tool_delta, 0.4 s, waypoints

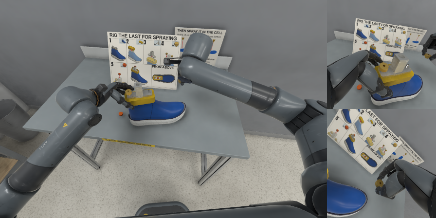R 82 395 490, 1 100 0, 0 0 100, 9, tips 16 28 123, 25 61 125, 6 45 64, -14 43 56. L -142 428 408, 69 71 15, 21 0 -98, 84, tips 17 4 123, 28 -97 124, 6 -97 125, -17 -97 121. Base. Head -4 51. Camera 595, 0 78 63, 100 0 0

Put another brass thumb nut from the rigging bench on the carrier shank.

R588447460500500496491t506520494i498480492m500500500r500500500 L500500500500500500499t500500500i500500499m500500500r500500500 B500500500 E501500
